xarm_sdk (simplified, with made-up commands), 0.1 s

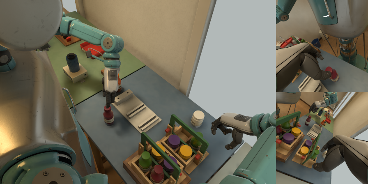R 536 -199 211, -11 0 -99, -6 100 1, 29, tips 15 17 124, 15 77 125, 6 43 74. L 278 163 161, -24 5 -97, 19 98 0, 29, tips 15 -16 124, 15 -78 126, 7 -43 74. Base. Camera 125 -383 831, 32 58 -75, 89 -47 1
right.set_servo_cartesian([535.5, -199.3, 211.2, 179.5, -6.5, -176.2])
right.set_gripper_position(255)
right.move_thumb(14.9, 16.6, 124.3)
right.move_index(14.9, 77.4, 125.1)
right.move_middle(6.0, 43.4, 74.3)
left.set_servo_cartesian([278.3, 162.6, 161.1, -179.8, -14.4, 168.8])
left.set_gripper_position(260)
left.move_thumb(15.1, -15.9, 124.4)
left.move_index(15.2, -77.6, 125.5)
left.move_middle(6.7, -43.0, 73.7)
base.move(0.0, 0.0, 0.0)

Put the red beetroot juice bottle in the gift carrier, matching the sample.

right.set_servo_cartesian([535.7, -199.2, 211.2, 179.5, -6.5, -176.2])
right.move_thumb(15.0, 16.3, 124.3)
right.move_index(14.8, 77.0, 124.9)
right.move_middle(6.0, 43.4, 74.4)
left.set_servo_cartesian([278.5, 162.1, 152.6, -180.1, -14.8, 168.8])
left.set_gripper_position(257)
left.move_thumb(15.1, -16.3, 124.4)
left.move_index(14.5, -78.3, 125.5)
left.move_middle(6.7, -43.0, 73.8)
